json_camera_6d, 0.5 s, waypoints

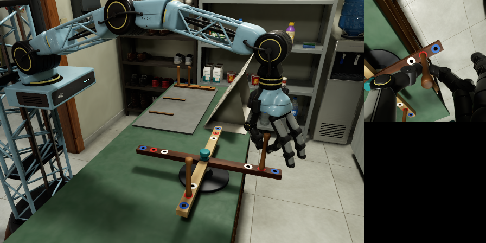R 243 68 787, 5 92 40, 66 27 -70, 8, tips 0 -17 175, 30 95 176, 0 15 177, -30 95 176. Base. Camera 574, 0 -89 -45
{"arm": {"position": [0.243, 0.068, 0.787], "rotation": [0.748, -0.297, 0.593, 0.662, 0.269, -0.700], "gripper": 0.008, "thumb": [0.000, -0.017, 0.175], "index": [0.030, 0.095, 0.176], "middle": [0.000, 0.015, 0.177], "ring": [-0.030, 0.095, 0.176]}, "base": [0.000, 0.000, 0.000]}

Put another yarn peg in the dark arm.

{"arm": {"position": [0.244, 0.069, 0.788], "rotation": [0.749, -0.297, 0.592, 0.661, 0.269, -0.700], "gripper": 0.006, "thumb": [0.000, -0.017, 0.175], "index": [0.030, 0.095, 0.176], "middle": [0.000, 0.015, 0.177], "ring": [-0.030, 0.095, 0.176]}, "base": [0.000, 0.000, 0.000]}
